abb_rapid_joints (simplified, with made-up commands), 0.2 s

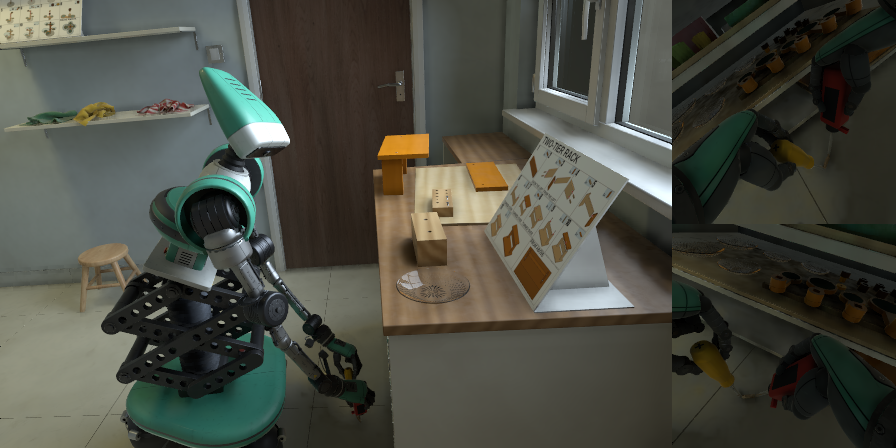R joints 41 0 -47 17 22 19 35, 463 -51 149, 6 43 -90, 100 -2 6, 27, tips -4 25 121, 21 58 123, 5 74 125, -12 77 121, -28 70 109. L joints 30 6 -36 41 9 8 12, 449 58 159, 9 -20 -97, -93 32 -16, 16, tips 15 -30 123, 24 -64 126, 5 -58 124, -10 -43 56, -22 -42 50. Torso joints 24. Base. Camera 381 -1393 1291, 5 93 -36, 99 -8 -9
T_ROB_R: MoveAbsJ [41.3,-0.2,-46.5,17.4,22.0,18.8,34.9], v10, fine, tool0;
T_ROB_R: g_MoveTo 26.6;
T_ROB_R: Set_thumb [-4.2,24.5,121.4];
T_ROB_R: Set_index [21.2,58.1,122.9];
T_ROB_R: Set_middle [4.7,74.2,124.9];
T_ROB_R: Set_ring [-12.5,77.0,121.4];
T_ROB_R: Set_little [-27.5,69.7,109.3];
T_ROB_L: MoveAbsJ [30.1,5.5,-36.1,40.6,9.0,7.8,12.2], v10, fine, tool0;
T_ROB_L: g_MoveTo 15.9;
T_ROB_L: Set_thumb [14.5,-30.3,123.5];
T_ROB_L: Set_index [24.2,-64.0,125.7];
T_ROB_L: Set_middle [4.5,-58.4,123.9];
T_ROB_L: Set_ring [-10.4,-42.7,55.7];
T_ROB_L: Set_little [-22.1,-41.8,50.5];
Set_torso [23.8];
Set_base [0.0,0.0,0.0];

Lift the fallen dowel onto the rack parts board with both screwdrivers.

T_ROB_R: MoveAbsJ [41.3,-0.2,-46.4,17.4,22.0,18.8,34.7], v10, fine, tool0;
T_ROB_R: g_MoveTo 12.0;
T_ROB_R: Set_thumb [9.3,68.4,102.5];
T_ROB_R: Set_index [19.9,50.9,120.5];
T_ROB_R: Set_middle [5.4,52.1,116.4];
T_ROB_R: Set_ring [-12.9,69.8,120.3];
T_ROB_R: Set_little [-20.4,68.6,108.5];
T_ROB_L: MoveAbsJ [30.1,5.5,-36.1,40.7,9.0,7.9,12.3], v10, fine, tool0;
T_ROB_L: g_MoveTo 1.0;
T_ROB_L: Set_thumb [22.4,-73.3,99.5];
T_ROB_L: Set_index [19.0,-29.7,107.1];
T_ROB_L: Set_middle [5.4,-44.0,116.6];
T_ROB_L: Set_ring [-10.6,-42.9,55.6];
T_ROB_L: Set_little [-21.5,-41.5,51.0];
Set_base [0.2,-0.1,0.0];
